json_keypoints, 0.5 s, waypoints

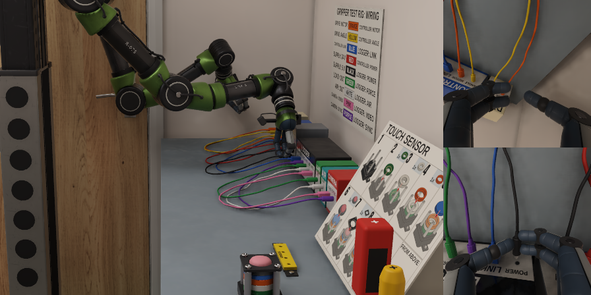R 660 -137 43, 0 -11 -99, -13 99 -11, 5, tips 0 -12 128, 12 10 131, -12 10 130. L 570 255 112, 44 -3 -90, -31 94 -18, 18, tips 0 18 130, 12 -17 131, -12 -17 131. Base. Camera 302 -1988 527, 9 97 -23, 100 -9 1
{"right": {"points": [660.1, -124.1, 162.5, 661.3, -149.3, 44.6, 658.1, -124.4, 41.9], "thumb": [0.0, -12.2, 128.1], "index": [11.5, 10.2, 130.6], "middle": [-11.5, 10.2, 130.3]}, "left": {"points": [517.6, 258.4, 219.7, 564.2, 273.0, 108.4, 575.9, 237.1, 115.3], "thumb": [0.0, 18.4, 129.9], "index": [11.5, -17.1, 130.8], "middle": [-11.5, -17.1, 130.7]}, "base": [0.0, 0.0, 0.000]}

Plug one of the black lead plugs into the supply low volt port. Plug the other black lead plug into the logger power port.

{"right": {"points": [670.4, -122.3, 162.4, 671.2, -145.1, 44.2, 668.6, -125.4, 42.1], "thumb": [0.0, -2.9, 122.8], "index": [11.5, 2.2, 126.4], "middle": [-11.5, 2.2, 126.2]}, "left": {"points": [517.5, 258.0, 219.8, 564.1, 272.6, 108.6, 575.9, 236.7, 115.4], "thumb": [0.0, 18.0, 129.8], "index": [11.5, -17.8, 130.9], "middle": [-11.5, -17.0, 130.5]}, "base": [0.0, 0.4, 0.000]}
